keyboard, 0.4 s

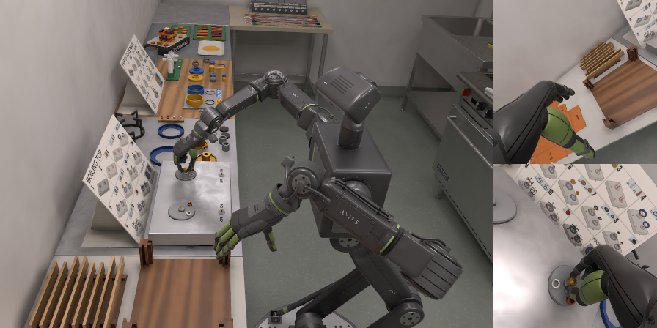R -178 969 1422, 1 100 0, -96 1 -29, 6, tips 15 31 125, 16 59 126, 7 44 74, -10 40 66, -21 39 59. L 39 707 741, 0 100 0, 100 0 5, 96, tips 15 12 123, 21 -106 124, 4 -106 125, -13 -107 122, -28 -104 102. Base. Camera 1060, 3 55 83, 100 -5 0

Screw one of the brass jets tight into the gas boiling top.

R> d1 f1 e7 x6 thumb 1 17 -5 index 2 -9 -5 middle 1 0 -3 ring 0 0 -3 little 0 0 -3
